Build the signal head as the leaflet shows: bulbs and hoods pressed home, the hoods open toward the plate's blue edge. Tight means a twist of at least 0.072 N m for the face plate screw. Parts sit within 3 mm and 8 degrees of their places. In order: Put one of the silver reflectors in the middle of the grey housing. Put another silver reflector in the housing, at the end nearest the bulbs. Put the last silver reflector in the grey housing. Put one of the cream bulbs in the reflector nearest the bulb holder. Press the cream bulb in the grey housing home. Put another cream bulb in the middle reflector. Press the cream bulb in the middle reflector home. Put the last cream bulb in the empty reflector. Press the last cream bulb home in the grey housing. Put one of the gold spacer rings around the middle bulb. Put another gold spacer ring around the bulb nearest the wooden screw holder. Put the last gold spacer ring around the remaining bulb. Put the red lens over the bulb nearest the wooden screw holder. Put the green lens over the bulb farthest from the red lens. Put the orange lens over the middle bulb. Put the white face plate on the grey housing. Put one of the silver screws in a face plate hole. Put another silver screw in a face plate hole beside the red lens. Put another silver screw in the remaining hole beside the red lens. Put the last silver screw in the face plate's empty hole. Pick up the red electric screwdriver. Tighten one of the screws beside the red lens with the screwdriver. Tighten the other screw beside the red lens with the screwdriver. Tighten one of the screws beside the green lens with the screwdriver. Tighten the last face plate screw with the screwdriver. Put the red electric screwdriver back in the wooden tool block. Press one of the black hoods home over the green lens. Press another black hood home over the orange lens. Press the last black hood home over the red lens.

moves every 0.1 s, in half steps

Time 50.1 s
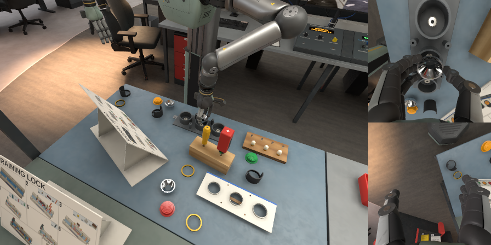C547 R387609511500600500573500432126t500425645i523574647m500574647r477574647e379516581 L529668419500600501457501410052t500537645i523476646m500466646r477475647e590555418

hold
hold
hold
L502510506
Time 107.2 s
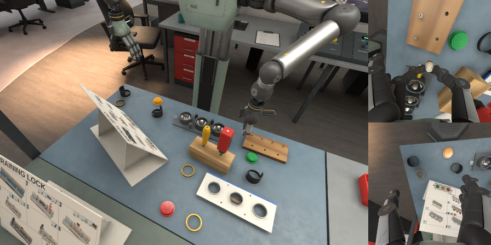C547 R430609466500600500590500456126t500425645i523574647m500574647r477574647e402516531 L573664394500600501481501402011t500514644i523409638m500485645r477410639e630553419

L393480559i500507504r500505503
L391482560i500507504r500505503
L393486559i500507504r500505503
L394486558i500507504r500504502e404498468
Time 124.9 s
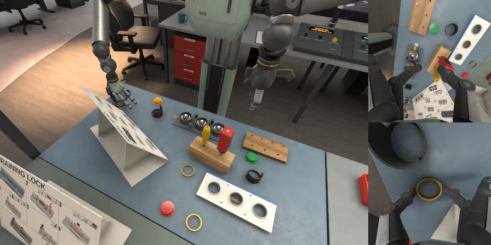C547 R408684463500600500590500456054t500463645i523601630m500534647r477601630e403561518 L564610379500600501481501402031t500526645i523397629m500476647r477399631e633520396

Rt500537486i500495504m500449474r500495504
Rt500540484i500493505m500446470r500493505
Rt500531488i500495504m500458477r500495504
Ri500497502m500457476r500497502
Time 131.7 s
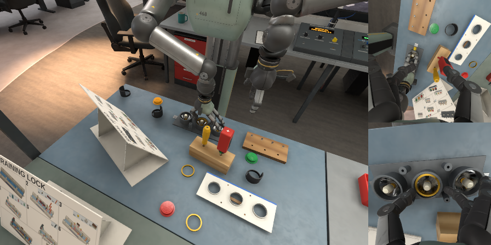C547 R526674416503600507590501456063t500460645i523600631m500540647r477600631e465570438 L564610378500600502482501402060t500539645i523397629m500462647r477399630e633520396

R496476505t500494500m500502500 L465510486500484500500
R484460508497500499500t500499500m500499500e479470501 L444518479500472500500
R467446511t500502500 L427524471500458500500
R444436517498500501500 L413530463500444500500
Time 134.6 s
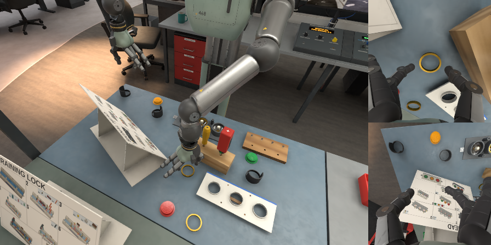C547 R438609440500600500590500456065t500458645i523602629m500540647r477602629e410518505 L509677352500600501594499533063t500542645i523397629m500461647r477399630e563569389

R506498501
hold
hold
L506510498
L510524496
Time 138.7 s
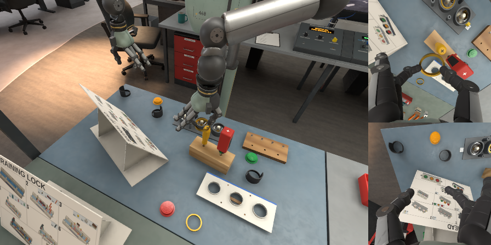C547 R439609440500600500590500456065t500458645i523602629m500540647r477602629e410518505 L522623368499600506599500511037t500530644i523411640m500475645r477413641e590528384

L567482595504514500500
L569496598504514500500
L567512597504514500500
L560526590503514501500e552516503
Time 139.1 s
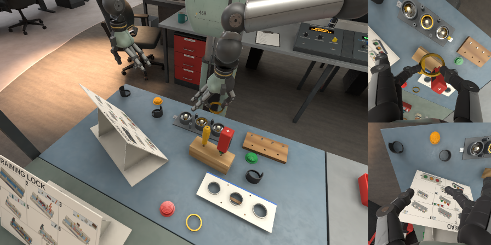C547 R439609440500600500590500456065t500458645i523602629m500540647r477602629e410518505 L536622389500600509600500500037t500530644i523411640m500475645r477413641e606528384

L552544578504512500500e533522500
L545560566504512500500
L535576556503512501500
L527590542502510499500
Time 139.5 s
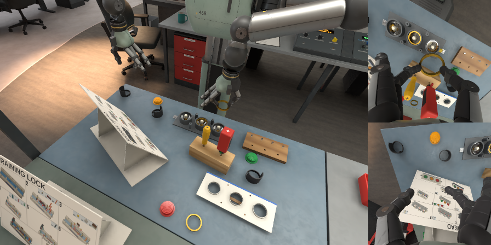C547 R439609440500600500590500456065t500458645i523602629m500540647r477602629e410518505 L546635404500599511600501491037t500530644i523411640m500475645r477413641e612536384

L517604527502510499500e485562488
L509614518500510500500e476564489
L505606508498508501500
L503592505498506501500
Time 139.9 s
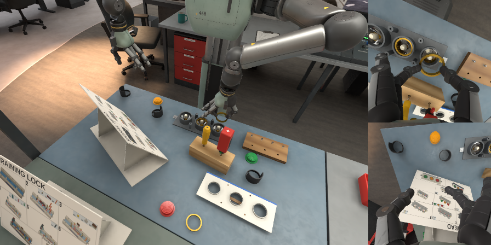C547 R439609440500600500590500456065t500458645i523602629m500540647r477602629e410518505 L549659408502599511599500483037t500530644i523411640m500475645r477413641e608550382

L502568503501504502500
L501544502
L501522502
L501506502
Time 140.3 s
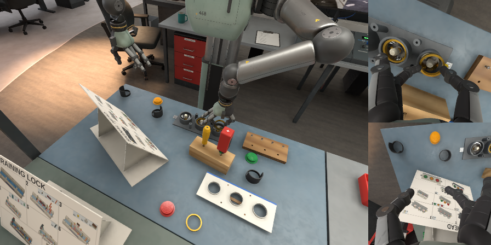C547 R439609440500600500590500456065t500458645i523602629m500540647r477602629e410518505 L549670408502599512598500482037t500530644i523411640m500475645r477413641e606557382

hold
hold
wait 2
L498498501
hold
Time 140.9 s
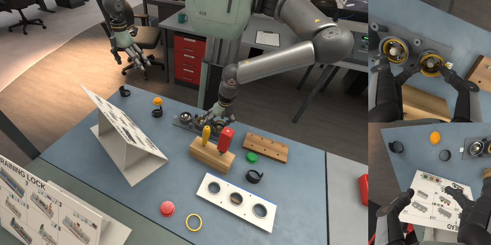C547 R439609440500600500590500456065t500458645i523602629m500540647r477602629e410518505 L549670408502599511598500482037t500530644i523411640m500475645r477413641e606557382

hold
hold
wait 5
L498506501
L498514501
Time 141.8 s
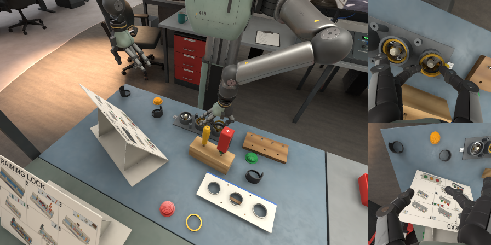C547 R439609440500600500590500456065t500458645i523602629m500540647r477602629e410518505 L548671408502599511598500482037t500530644i523411640m500475645r477413641e605558382

L499514503
L500510500
L501506497
L500502496
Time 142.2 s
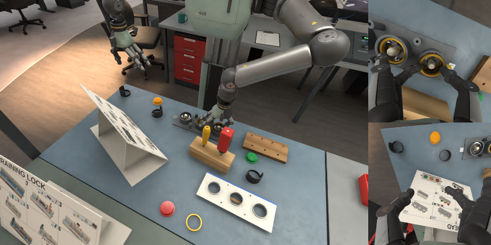C547 R439609440500600500590500456065t500458645i523602629m500540647r477602629e410518505 L548673407502599511598500482037t500530644i523411640m500475645r477413641e605560382

L500502496
L501502497
L502502499
L502504499
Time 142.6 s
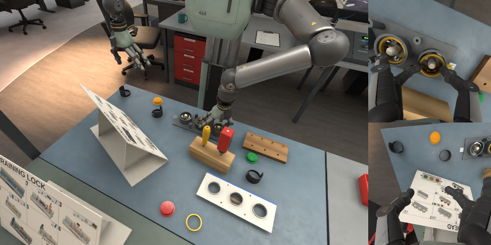C547 R439609440500600500590500456065t500458645i523602629m500540647r477602629e410518505 L548674407502599512598500482037t500530644i523411640m500475645r477413641e605560382

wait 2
L502502499m500545474
Lt500476492i500497497m500534484r500496497
L502502499t500495499i500492494m500508498r500489492
Lt500510502m500487502
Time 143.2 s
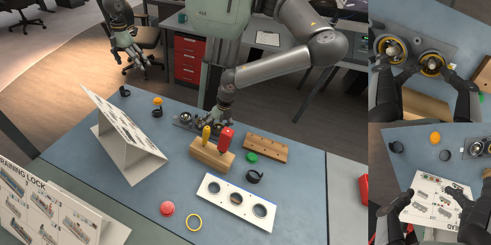C547 R439609440500600500590500456065t500458645i523602629m500540647r477602629e410518505 L548674407502599511598500482037t500530643i523409639m500475645r477409638e604560382

Lt500512502i500486488m500483502
L502498499t500514502i500489491m500480502e494492499
L504492500t500515501i500491492m500486501r500496496
L509480499497502499500t500516501m500497500r500496496
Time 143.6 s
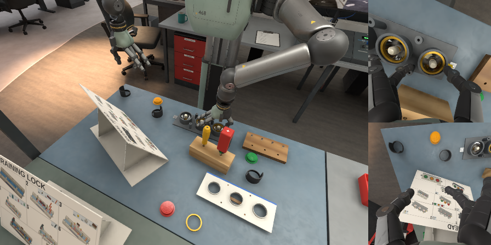C547 R438609440500600500590500456065t500458645i523602629m500540647r477602629e410518505 L547673407502599511598500482066t500541645i523399631m500457647r477402633e604559382

L506460501496502500500t500506500i500497497m500502500
L504440502496500500500t500499500i500497497
L502420503496500500500i500498498
L501402502494500502500r500496497e514438503
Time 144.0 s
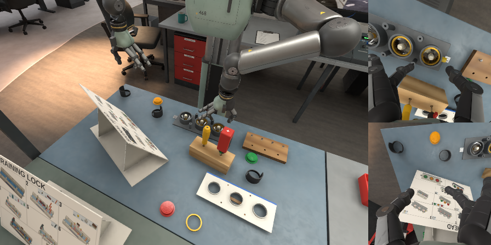C547 R439609440500600500590500456065t500458645i523602629m500540647r477602629e410518505 L548661407501600508598500481067t500544645i523400631m500459647r477403634e607552382

L501392502494500502500t500498500e513426506
L504390502493500500500
L504388502493500500500r500496496
L504390502493500500500e513420517
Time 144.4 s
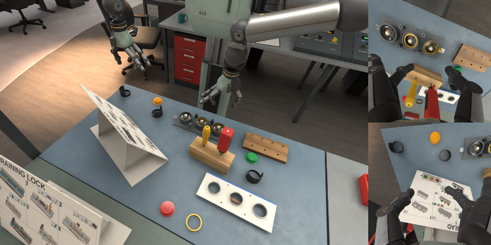C547 R439609440500600500590500456065t500458645i523602629m500540647r477602629e410518505 L548637407500600502598500481065t500542645i523401632m500459647r477400632e611536383

L503404501r500496497e509414522
L501420502e511434521
L501440502e512460516
L503460501r500499499
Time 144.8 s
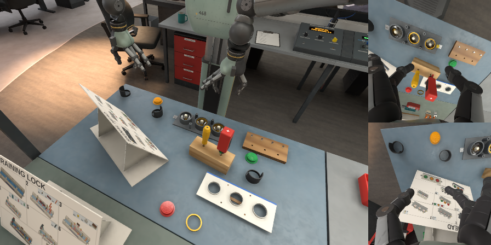C547 R439609440500600500590500456065t500458645i523602629m500540647r477602629e410518505 L548619407500600500598500481065t500542645i523401632m500459647r477398629e614521388

L500478500
hold
hold
hold
hold
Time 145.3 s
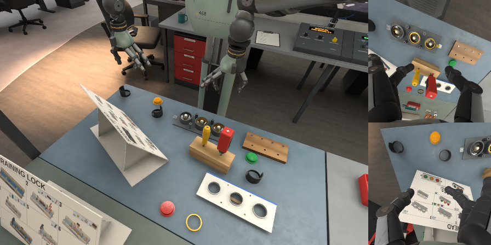C547 R439609440500600500590500456065t500458645i523602629m500540647r477602629e410518505 L548616407500600501598500481065t500542645i523401632m500459647r477398629e614520389

hold
L504500502
hold
L502500503
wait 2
B501501499
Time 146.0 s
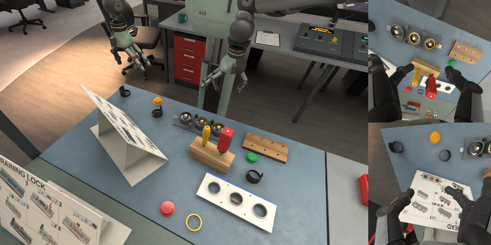C547 R439609440500600500590500456065t500458645i523602629m500540647r477602629e410518505 L548616407500600501598500481065t500542645i523401632m500459647r477398629e614520389

B505507492
B513517478
B522529462
B530538450
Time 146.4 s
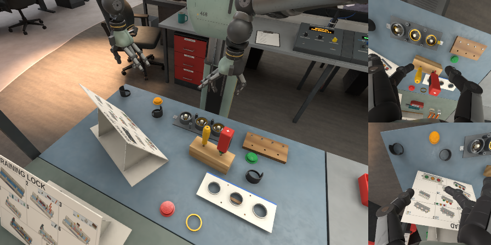C547 R438609441500600499587500451065t500458645i523602629m500540647r477602629e414518506 L545616401500600500597500475065t500542645i523401632m500459647r477398629e611520377

B535543443
L504502495 B535544442
B534542444
B529536451
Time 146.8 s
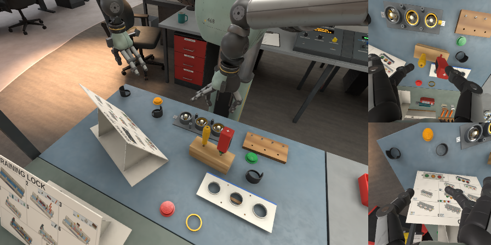C547 R438609437500600500577500436065t500458645i523602629m500540647r477602629e425518507 L536617378500600501591500459065t500542645i523401632m500459647r477398629e596520346

B521526464
B512515478
hold
hold
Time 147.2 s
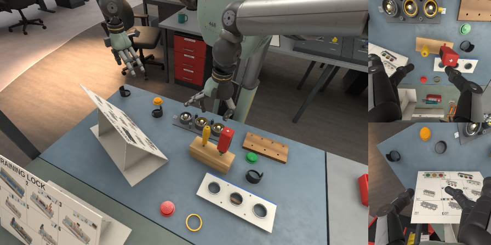C547 R437609437500600500572500431065t500458645i523602629m500540647r477602629e429518509 L530617371500600501588500452065t500542645i523401632m500459647r477398629e588520334

hold
hold
hold
hold
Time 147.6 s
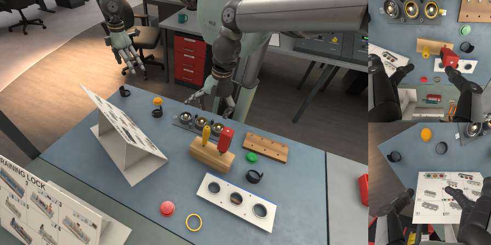C547 R437609439500600499572500431065t500458645i523602629m500540647r477602629e429518508 L530616373500600500588500452065t500542645i523401632m500459647r477398629e588520335

hold
hold
hold
hold
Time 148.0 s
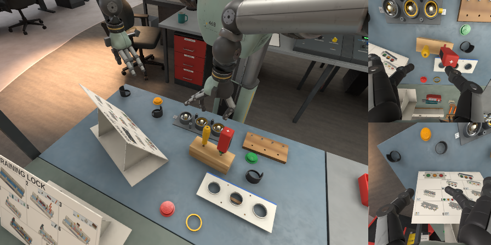C547 R437609438500600500572500431065t500458645i523602629m500540647r477602629e429518508 L531616372500600501588500452065t500542645i523401632m500459647r477398629e588520334

L499510484500496500500
L494524464500492500500
L490538443500486500500
L486548426500482500500
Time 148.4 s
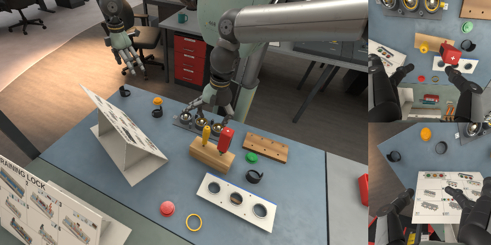C547 R437609438500600500572500431065t500458645i523602629m500540647r477602629e429518508 L529620367500600501590500456065t500542645i523401632m500459647r477398629e589524333

L483558414500474500500
L480562406498470501500e496538490
L481564403498466501500e495534492
L480564401498464501500e486538492
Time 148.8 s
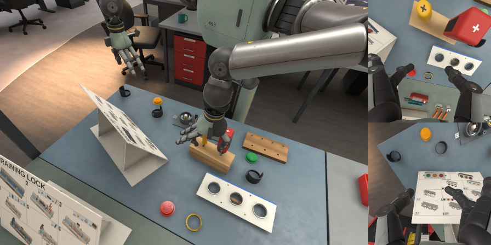C547 R437609438500600500572500431065t500458645i523602629m500540647r477602629e429518508 L525635344501600501598499478065t500542645i523401632m500459647r477398629e589532331

L478566402498464501500e477542493
L478566402498464501500e469540496
L479566404499464503500
L480568406499464503500
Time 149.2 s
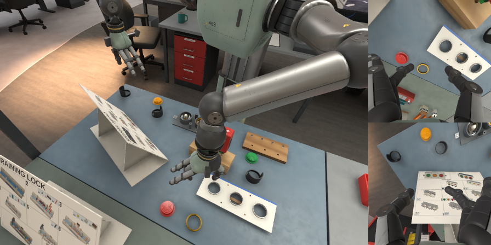C547 R437609438500600500572500431065t500458645i523602629m500540647r477602629e429518508 L520648325501600501600499503065t500542645i523401632m500459647r477398629e583542330

L481574410498466501500
L481576417498470501500
L484576434498476501500
L490572454498482501500
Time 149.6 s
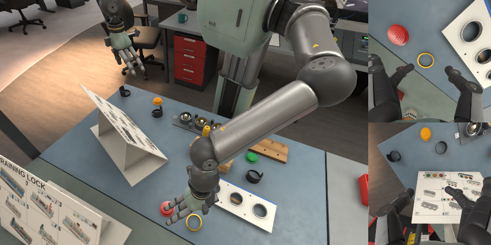C547 R437609437500600500572500431065t500458645i523602629m500540647r477602629e429518508 L516667303501600501596499529065t500542645i523401632m500459647r477398629e572555332

L493558478498490501500
L498544497
L499522503
hold
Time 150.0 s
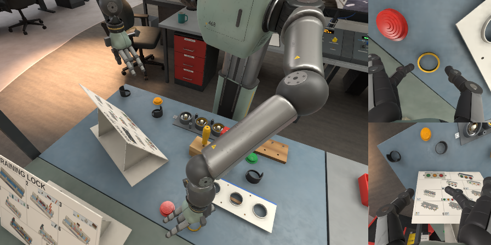C547 R437609438500600500572500431065t500458645i523602629m500540647r477602629e429518508 L515678300501600501594499533065t500542645i523401632m500459647r477398629e567563334

hold
hold
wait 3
L501496502
hold
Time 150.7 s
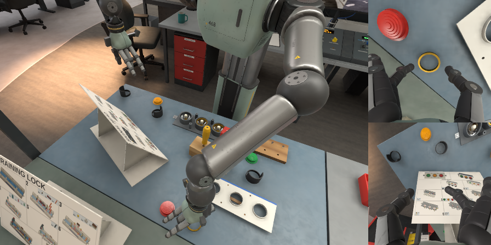C547 R437609438500600500572500431065t500458645i523602629m500540647r477602629e429518508 L515677300500600500595500533065t500542645i523401632m500459647r477398629e568563334

hold
hold
L504510500
L505524497e482516509
L503530498
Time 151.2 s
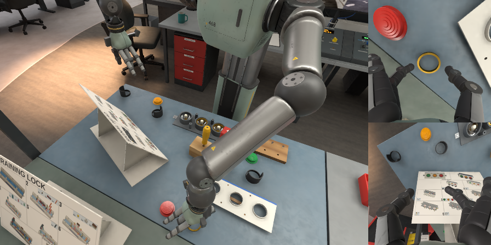C547 R437609438500600500572500431065t500458645i523602629m500540647r477602629e429518508 L515680300500600500595500533065t500542645i523401632m500459647r477398629e566564334

L501526502
L502516503
hold
hold
Lt500499500m500502500
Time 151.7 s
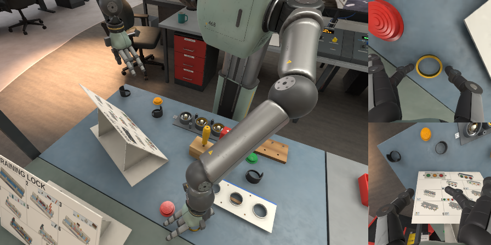C547 R437609438500600500572500431065t500458645i523602629m500540647r477602629e429518508 L515684300500600500595500533065t500542645i523401632m500459647r477398629e565567335

Lt500495500m500505500
hold
Lm500505500
Lt500495500m500505500
Lt500495500m500505500
